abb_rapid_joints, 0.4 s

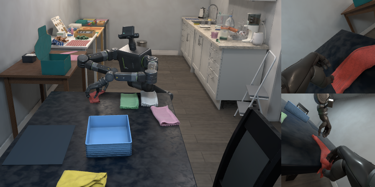R joints 100 22 -116 140 3 -106 113, 438 -29 767, 52 8 -85, 84 12 52, 29, tips 15 25 124, 21 68 125, 4 69 125, -13 69 122, -27 71 109. L joints 101 40 -88 91 85 -41 3, 636 83 812, 14 -16 -98, -65 73 -21, 29, tips 15 -25 124, 21 -69 125, 4 -69 125, -12 -69 122, -28 -71 109. Torso joints 133. Base. Camera 1905 1647 1632, -71 -60 -37, -65 76 2
T_ROB_R: MoveAbsJ [99.6,21.7,-116.3,139.8,3.0,-106.0,112.9], vmax, fine, tool0;
T_ROB_R: g_MoveTo 28.6;
T_ROB_R: Set_thumb [15.2,25.1,124.3];
T_ROB_R: Set_index [20.9,68.2,125.2];
T_ROB_R: Set_middle [4.0,69.1,125.4];
T_ROB_R: Set_ring [-12.6,68.8,121.8];
T_ROB_R: Set_little [-27.4,70.8,109.3];
T_ROB_L: MoveAbsJ [101.0,40.3,-87.9,90.8,85.1,-41.1,3.1], vmax, fine, tool0;
T_ROB_L: g_MoveTo 28.6;
T_ROB_L: Set_thumb [15.3,-25.1,124.0];
T_ROB_L: Set_index [21.3,-68.7,125.2];
T_ROB_L: Set_middle [4.1,-68.7,125.5];
T_ROB_L: Set_ring [-12.5,-69.2,121.6];
T_ROB_L: Set_little [-27.9,-71.3,108.9];
Set_torso [133.0];
Set_base [0.0,0.0,0.0];

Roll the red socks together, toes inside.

T_ROB_R: MoveAbsJ [101.3,22.4,-113.8,139.9,9.1,-103.7,112.2], vmax, fine, tool0;
T_ROB_R: g_MoveTo 24.5;
T_ROB_R: Set_thumb [15.2,28.1,123.8];
T_ROB_R: Set_index [20.9,66.7,124.8];
T_ROB_R: Set_middle [4.0,66.8,125.4];
T_ROB_R: Set_ring [-12.6,65.3,121.8];
T_ROB_R: Set_little [-27.4,67.3,109.3];
T_ROB_L: MoveAbsJ [101.1,40.3,-87.8,90.8,85.1,-41.2,3.2], vmax, fine, tool0;
T_ROB_L: g_MoveTo 28.8;
T_ROB_L: Set_thumb [15.2,-25.1,123.9];
T_ROB_L: Set_middle [4.1,-68.8,125.4];
T_ROB_L: Set_ring [-12.4,-69.2,121.5];
T_ROB_L: Set_little [-27.9,-71.5,108.9];
Set_base [0.1,-0.1,0.0];
